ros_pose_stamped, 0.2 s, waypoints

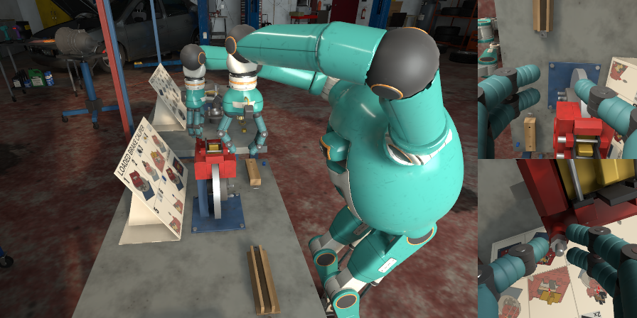R 578 -90 292, 0 1 -100, 28 96 1, 15, tips 0 -16 145, 12 15 147, -12 15 147. L 460 169 363, 1 0 -100, 100 1 1, 30, tips 0 24 145, 12 -23 147, -12 -23 147. Base. Camera 525 795 686, -8 -87 -49, -100 9 -1
right_pose: {position: {x: 0.5779, y: -0.0901, z: 0.2919}, orientation: {x: 0.143, y: 0.990, z: 0.005, w: 0.002}}
right_gripper: {position: 0.0147}
right_thumb: {thumb_x: 0.0000, thumb_y: -0.0164, thumb_z: 0.1452}
right_index: {index_x: 0.0115, index_y: 0.0154, index_z: 0.1468}
right_middle: {middle_x: -0.0115, middle_y: 0.0154, middle_z: 0.1466}
left_pose: {position: {x: 0.4602, y: 0.1692, z: 0.3627}, orientation: {x: 0.705, y: 0.709, z: 0.001, w: 0.003}}
left_gripper: {position: 0.0297}
left_thumb: {thumb_x: 0.0000, thumb_y: 0.0239, thumb_z: 0.1452}
left_index: {index_x: 0.0115, index_y: -0.0228, index_z: 0.1467}
left_middle: {middle_x: -0.0115, middle_y: -0.0229, middle_z: 0.1467}
base: {forward: 0.0000, left: 0.0000, turn_left: 0.000}

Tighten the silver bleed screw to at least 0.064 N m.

right_pose: {position: {x: 0.5789, y: -0.0906, z: 0.2925}, orientation: {x: -0.110, y: 0.994, z: 0.004, w: 0.000}}
right_gripper: {position: 0.0145}
right_thumb: {thumb_x: 0.0000, thumb_y: -0.0160, thumb_z: 0.1452}
right_index: {index_x: 0.0115, index_y: 0.0150, index_z: 0.1463}
right_middle: {middle_x: -0.0115, middle_y: 0.0152, middle_z: 0.1465}
left_pose: {position: {x: 0.4602, y: 0.1691, z: 0.3629}, orientation: {x: 0.705, y: 0.709, z: 0.001, w: 0.003}}
left_gripper: {position: 0.0299}
left_thumb: {thumb_x: 0.0000, thumb_y: 0.0240, thumb_z: 0.1451}
left_index: {index_x: 0.0115, index_y: -0.0233, index_z: 0.1466}
left_middle: {middle_x: -0.0115, middle_y: -0.0234, middle_z: 0.1467}
